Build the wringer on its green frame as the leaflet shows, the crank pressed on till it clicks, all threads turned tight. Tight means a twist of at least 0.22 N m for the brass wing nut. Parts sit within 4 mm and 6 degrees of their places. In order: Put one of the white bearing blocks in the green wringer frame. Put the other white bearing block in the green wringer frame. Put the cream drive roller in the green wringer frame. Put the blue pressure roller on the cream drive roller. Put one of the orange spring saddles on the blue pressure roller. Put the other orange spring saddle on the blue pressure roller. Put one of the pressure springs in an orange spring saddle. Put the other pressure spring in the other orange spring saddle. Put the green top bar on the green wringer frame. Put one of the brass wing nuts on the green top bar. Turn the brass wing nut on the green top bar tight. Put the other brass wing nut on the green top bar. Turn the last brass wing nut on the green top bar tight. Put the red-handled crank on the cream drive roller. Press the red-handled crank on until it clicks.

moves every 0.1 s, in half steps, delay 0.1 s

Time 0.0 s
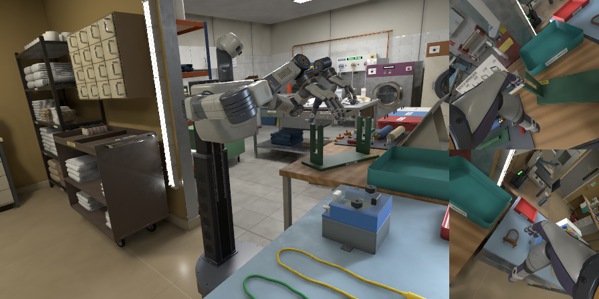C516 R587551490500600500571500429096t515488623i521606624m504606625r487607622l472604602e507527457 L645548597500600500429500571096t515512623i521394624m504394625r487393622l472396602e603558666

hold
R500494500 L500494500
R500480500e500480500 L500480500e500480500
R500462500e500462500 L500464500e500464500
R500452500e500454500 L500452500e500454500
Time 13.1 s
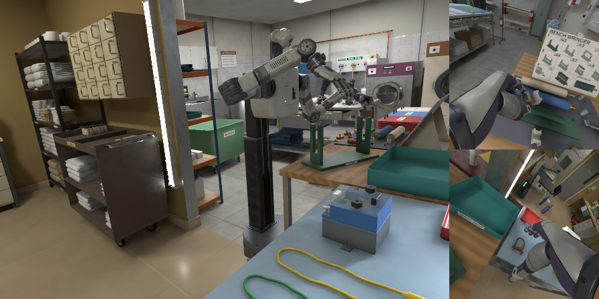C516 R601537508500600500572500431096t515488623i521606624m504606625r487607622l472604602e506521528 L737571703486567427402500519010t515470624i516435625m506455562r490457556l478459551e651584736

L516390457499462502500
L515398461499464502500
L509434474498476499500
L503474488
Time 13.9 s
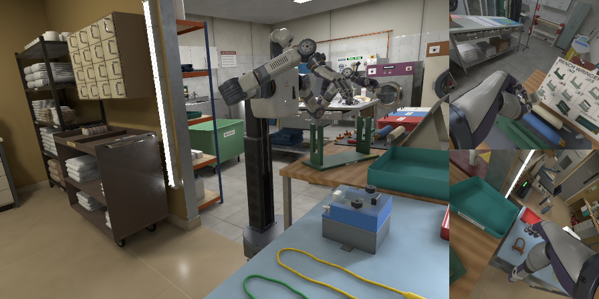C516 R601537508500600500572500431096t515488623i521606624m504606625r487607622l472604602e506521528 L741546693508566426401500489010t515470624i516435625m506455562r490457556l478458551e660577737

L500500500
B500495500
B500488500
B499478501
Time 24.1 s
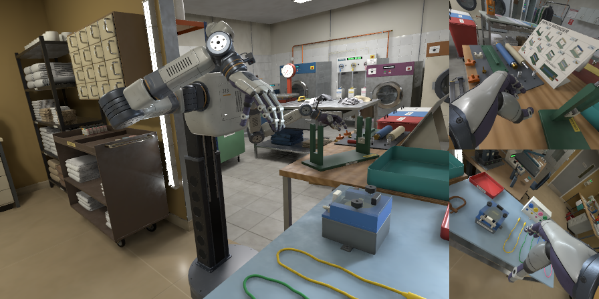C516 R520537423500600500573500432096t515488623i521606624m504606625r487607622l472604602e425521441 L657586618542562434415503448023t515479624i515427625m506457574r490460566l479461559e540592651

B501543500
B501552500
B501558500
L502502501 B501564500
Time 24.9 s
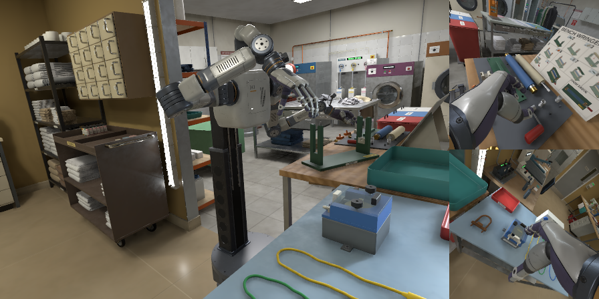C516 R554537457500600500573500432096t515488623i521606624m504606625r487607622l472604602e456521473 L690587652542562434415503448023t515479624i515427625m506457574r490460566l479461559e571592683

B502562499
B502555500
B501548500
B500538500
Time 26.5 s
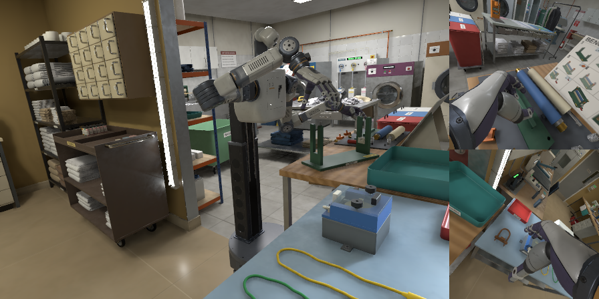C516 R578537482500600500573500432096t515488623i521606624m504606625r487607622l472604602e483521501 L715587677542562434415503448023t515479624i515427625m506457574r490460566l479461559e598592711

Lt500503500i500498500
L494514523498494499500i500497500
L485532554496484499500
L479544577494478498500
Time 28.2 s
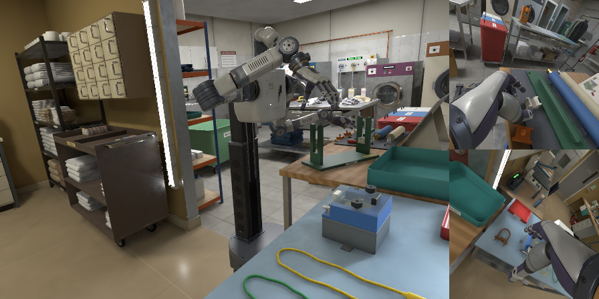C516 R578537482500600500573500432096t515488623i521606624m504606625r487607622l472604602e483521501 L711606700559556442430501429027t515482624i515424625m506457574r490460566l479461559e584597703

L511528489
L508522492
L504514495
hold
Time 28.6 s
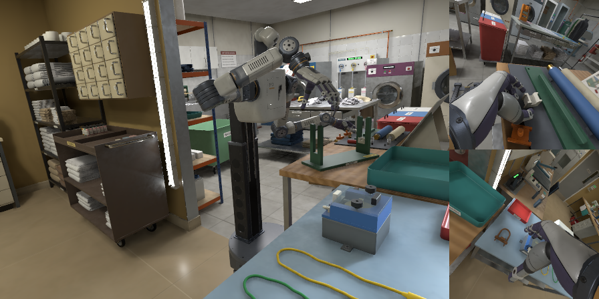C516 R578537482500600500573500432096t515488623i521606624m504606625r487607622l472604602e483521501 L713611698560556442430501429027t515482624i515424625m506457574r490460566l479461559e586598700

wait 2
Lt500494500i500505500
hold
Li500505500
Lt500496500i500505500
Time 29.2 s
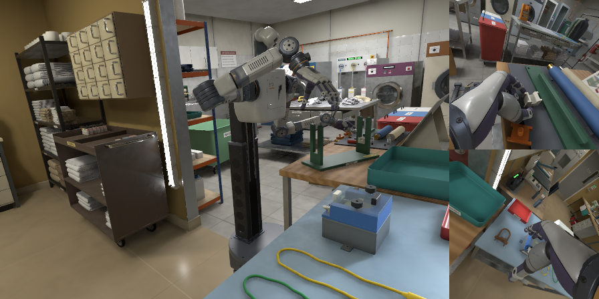C516 R578537482500600500573500432096t515488623i521606624m504606625r487607622l472604602e483521501 L713611698560556442430501428021t515478624i515427625m506457574r490460566l479461559e586599700

Lt500496500i500505500
Li500505500
Lt500496500i500505500
Lt500496500i500505500
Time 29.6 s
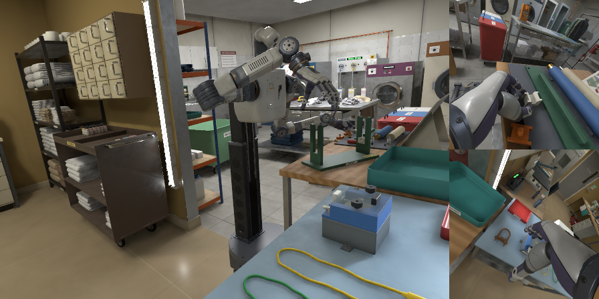C516 R578537482500600500573500432096t515488623i521606624m504606625r487607622l472604602e483521501 L713611698560556442430501428014t515474624i515433626m506457574r490460566l479461559e586599700

Lt500496500i500503500
Lt501495498i501507498
Lt501487496i502514495m500500497r500500497l500500498
Lt502479493i504521492l501500497
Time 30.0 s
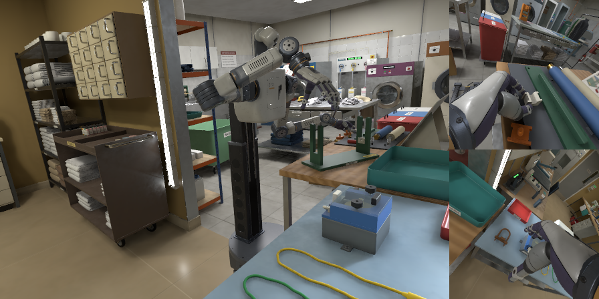C516 R578537482500600500573500432096t515488623i521606624m504606625r487607622l472604602e483521501 L713611698560556442430501428011t515472624i515435626m506457574r490460566l479461559e586599700

L500496500i503520493m500500497r500500497
L500484500498500499500t502479493m500500497r500500497l501499497
L500468500m500500497r500500497
L500452500m500500497r500500497l500500498
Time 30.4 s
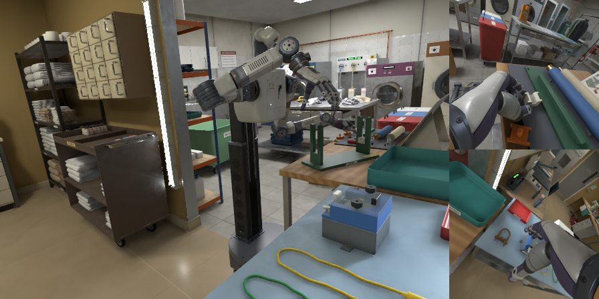C516 R578537482500600500573500432096t515488623i521606624m504606625r487607622l472604602e483521501 L713609698560555442430500428010t515471624i515436625m506457569r490460562l479460555e586599700

L502448501m500500497r500500497l500500498
L502464501
Lm500500497r500499498l500499498
hold
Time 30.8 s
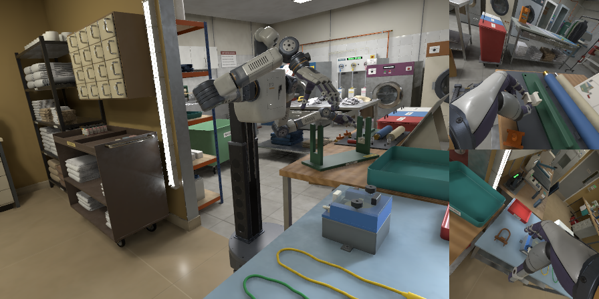C516 R578537482500600500573500432096t515488623i521606624m504606625r487607622l472604602e483521501 L713601698560555442430500428010t515471624i515436625m507457566r490460558l479460553e587598701

hold
Lm500499498r499499499l500499499
hold
hold
L498502499m500499500r500499499
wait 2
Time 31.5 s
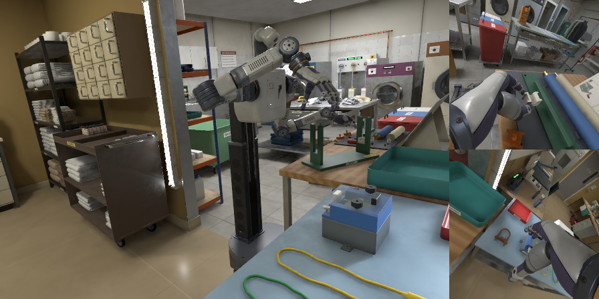C516 R578537482500600500573500432096t515488623i521606624m504606625r487607622l472604602e483521501 L713601698560555442430500428010t515471624i515436625m507455563r490458557l478458551e587598701

hold
L501464490500506500500
L500426479500514500500
L499404475500518500500e524468554
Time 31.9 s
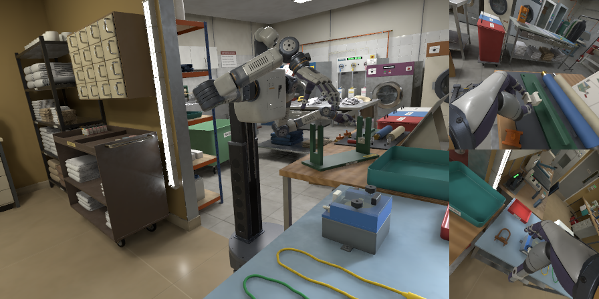C516 R578537482500600500573500432096t515488623i521606624m504606625r487607622l472604602e483521501 L713597697558555440428500430010t515471624i515436625m507455563r490458556l478458551e588598702

L497406474500518500500
L497406472500520500500
L497406472499520498500
L499408473499518498500
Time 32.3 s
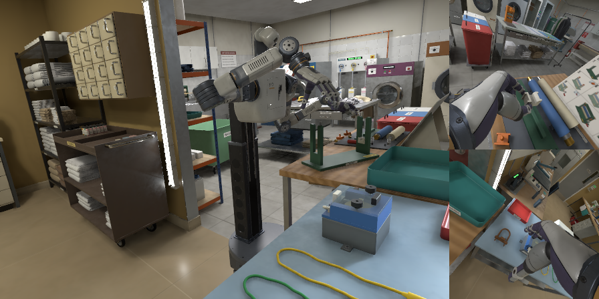C516 R578537482500600500573500432096t515488623i521606624m504606625r487607622l472604602e483521501 L712578691550555433420500441010t515471624i515436625m507455563r490458556l478458551e593591712

L499408473500518500500
L499406473500520500500
L499412475500518500500
L498442483498512499500
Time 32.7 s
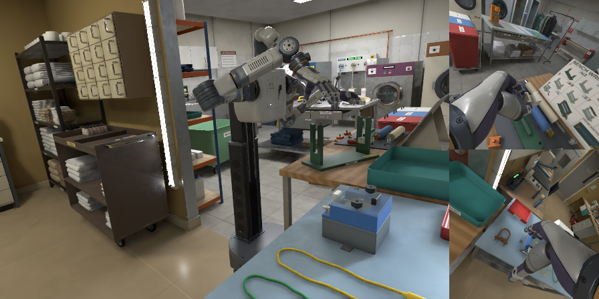C516 R578537482500600500573500432096t515488623i521606624m504606625r487607622l472604602e483521501 L712559685541555427413501451010t515471624i515436625m507455563r490458556l478458551e603584720

hold
hold
hold
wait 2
B500496500
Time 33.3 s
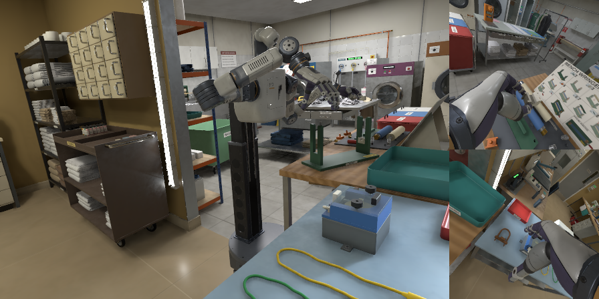C516 R578537482500600500573500432096t515488623i521606624m504606625r487607622l472604602e483521501 L711554684538554425411500455010t515471624i515436625m507455563r490458556l478458551e607581722

B500490500
B499482500
B499475500
B500468500
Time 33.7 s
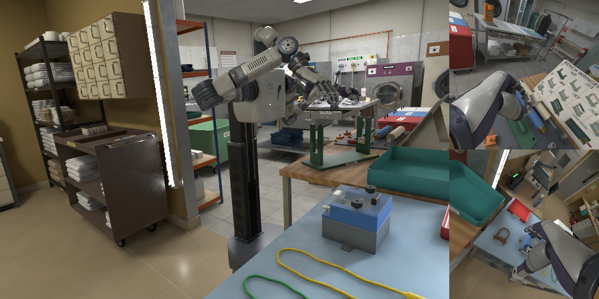C516 R576536480500600500573500432096t515488623i521606624m504606625r487607622l472604602e480521498 L709555681538554425411500455010t515471624i515436625m507455563r490458556l478458551e604581720

B499462500
B499456501
B499450501
B499444501
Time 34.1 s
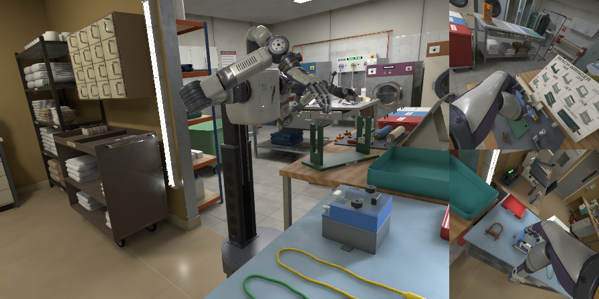C516 R565537469500600500573500432096t515488623i521606624m504606625r487607622l472604602e470521487 L698554670538554425411500454010t515471624i515436625m507455563r490458556l478458551e594581709

B498440500
B498435500
B499432500
B499429501
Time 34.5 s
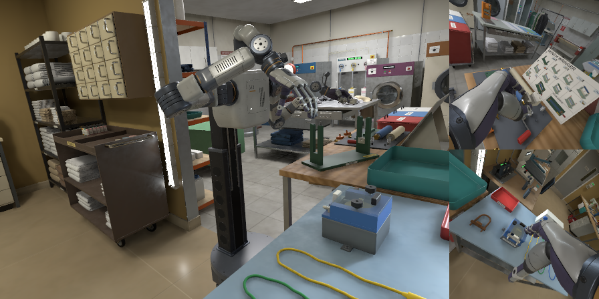C516 R547537451500600500573500432096t515488623i521606624m504606625r487607622l472604602e453521469 L681554653539554425411500454010t515471624i515436625m507455563r490458556l478458551e576581691

B498427501
B498426500
B498426500
B498425501
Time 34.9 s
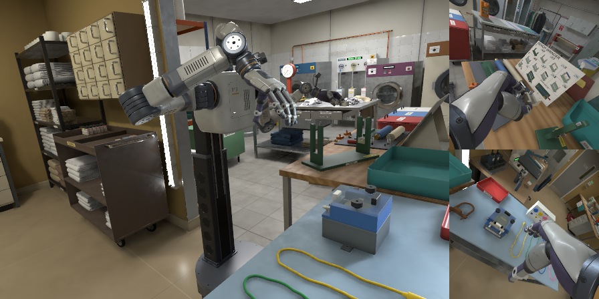C516 R526537429500600500573500432096t515488623i521606624m504606625r487607622l472604602e432521447 L659554631539554426411501454010t515471624i515436625m507455563r490458556l478458551e555581669

B498426501
B498427500
B498430500
B498432501
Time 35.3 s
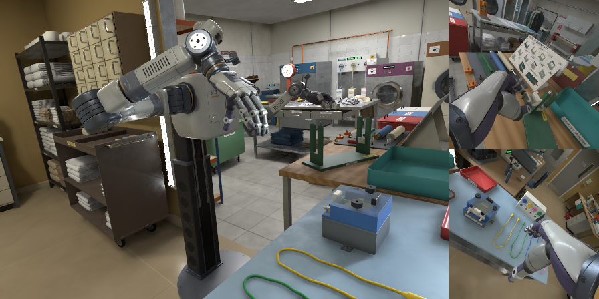C516 R505537407500600500573500432096t515488623i521606624m504606625r487607622l472604602e410521425 L637554609539554426411501454010t515471624i515436625m507455563r490458556l478458551e533581647

B499436501
B499441500
B498445500
B498450500
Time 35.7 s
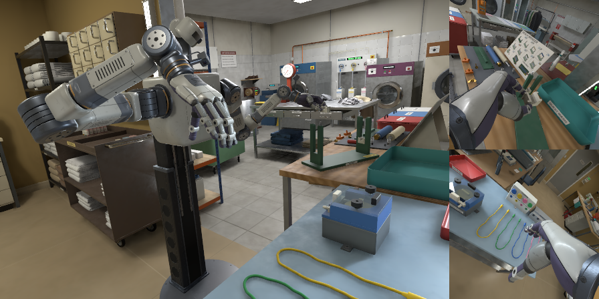C516 R486537387500600500573500432096t515488623i521606624m504606625r487607622l472604602e391521405 L618554589539554426411501454010t515471624i515436625m507455563r490458556l478458551e514581627

B499456501
B499463500
B499469500
L503502503 B499476500
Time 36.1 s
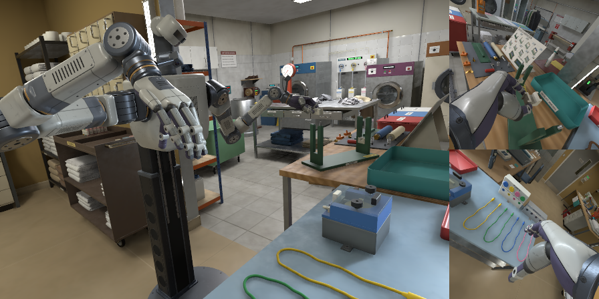C516 R472537374500600500574500432096t515488623i521606624m504606625r487607622l472604602e378521392 L605554576539554426411501454010t515471624i515436625m507455563r490458556l478458551e500581614

L503502503500500500500 B500483501
L501500502t501480494r500499499 B500491500
hold
hold
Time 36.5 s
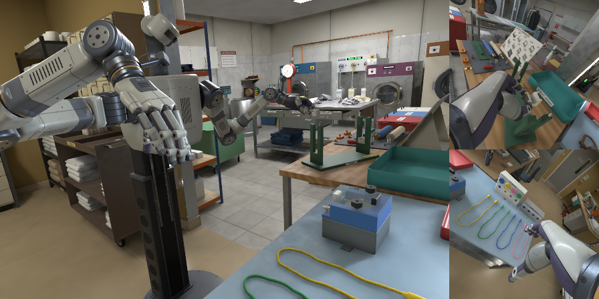C516 R467537368500600500574500432096t515488623i521606624m504606625r487607622l472604602e373521386 L599554570539555426411501454010t515471624i515436625m507455563r490457556l478458551e495581608

hold
hold
hold
L493504465500508500500
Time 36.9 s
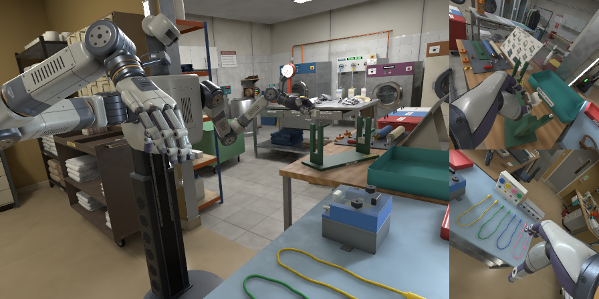C516 R468537369500600500574500432096t515488623i521606624m504606625r487607622l472604602e373521386 L600554571539554426411501454010t514471624i515436625m507455563r490457556l478458551e495581608

L491512435500514500500
L491524427500516500500
L495532445500512500500
L494524467
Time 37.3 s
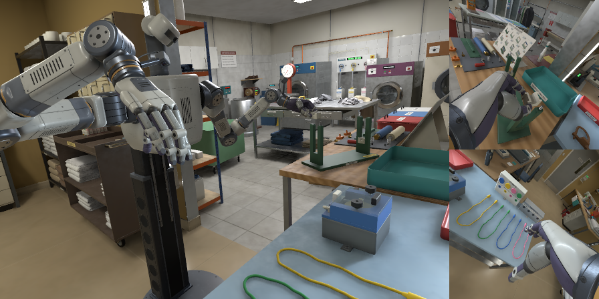C516 R468537368500600500574500432096t515488623i521606624m504606625r487607622l472604602e373521386 L598556561534555423408501460010t514471624i515436625m507455563r490457556l478458551e496582607

L497510489
hold
hold
hold
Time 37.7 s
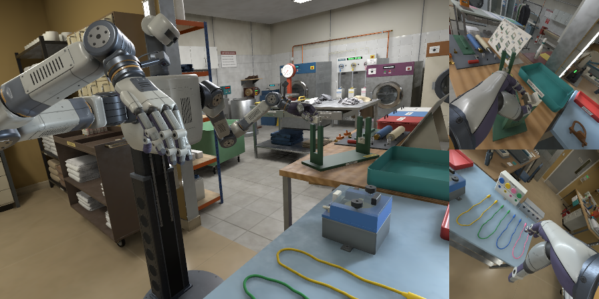C516 R467537368500600500574500432096t515488623i521606624m504606625r487607622l472604602e373521386 L597560557532554422407501463010t514471624i515436625m507455563r490457556l478458551e495583606

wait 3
L501498502
hold
L500500500
hold
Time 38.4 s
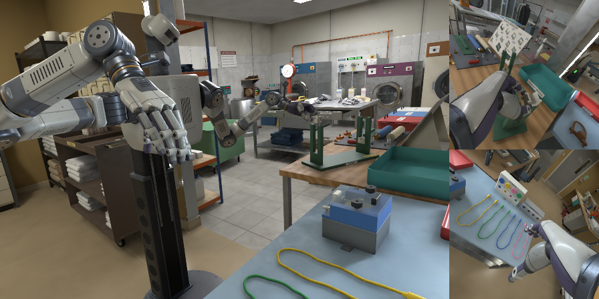C516 R468537368500600500574500432096t515488623i521606624m504606625r487607622l472604602e373521386 L598559557532554422407501463010t514471624i515436625m507455563r490457556l478458551e495583606

hold
L502508501498500501500
L502516501495500503500
L502518501
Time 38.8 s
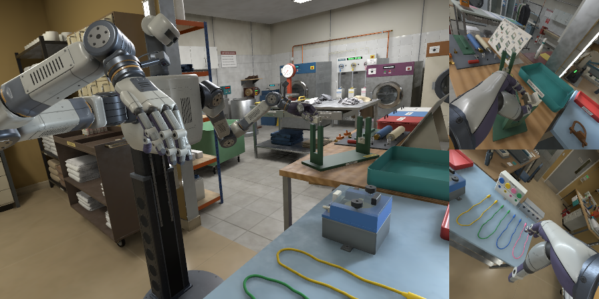C516 R467537368500600500574500432096t515488623i521606624m504606625r487607622l472604602e373521386 L598560557531554422407500463010t514471624i515436625m507455563r490457556l478458551e495583606

L500516500498500501500t503480494
L500522500
L500532500
L500550500
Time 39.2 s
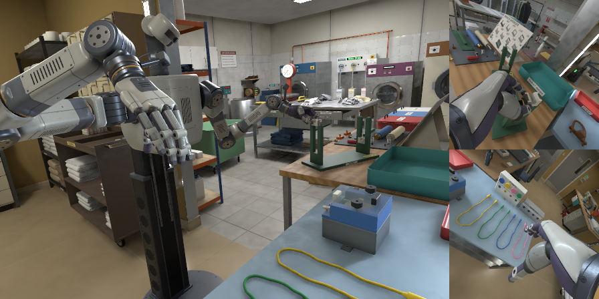C516 R468537368500600500574500432096t515488623i521606624m504606625r487607622l472604602e373521386 L598564557531553421407498463010t515471624i515436625m507455563r490457556l478458551e493585605

L501566498
L501576498
L502584501
L501578504501500502500t499487495i503515494
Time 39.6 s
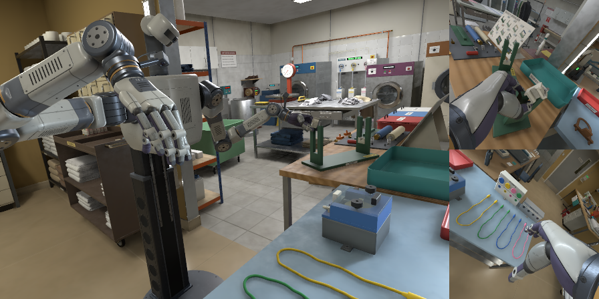C516 R467537368500600500573500432096t515488623i521606624m504606625r487607622l472604602e373521386 L598574556531552421407499463000t518463622i516443623m507455563r490457556l478458551e488588602

L497576510t498489496i502510496
L495572511i501509497
L497568510t498489496i501510496
L499554510t498489496i501512496
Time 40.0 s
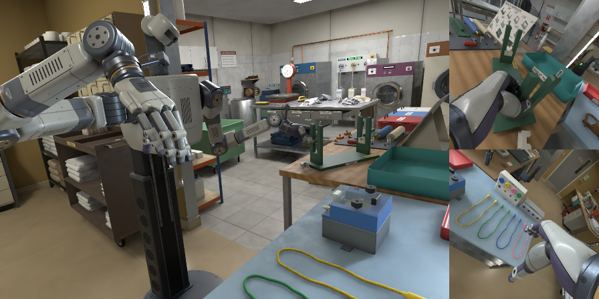C516 R467537368500600500573500432096t515488623i521606624m504606625r487607622l472604602e373521386 L598588556530553421407499464000t519459622i518447622m507455563r490457556l478458551e483592598

L499538510
L498522508t498487495i502512495
hold
Li502513494
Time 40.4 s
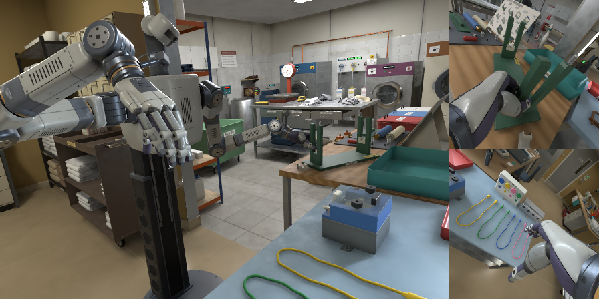C516 R467537368500600500574500432096t515488623i521606624m504606625r487607622l472604602e373521386 L598595556530553421407499463000t519459622i517448623m507455563r490457556l478458551e481593596

hold
hold
Lt499493498i501507498
Lt501500500i501500500
Lt500502500i501498500
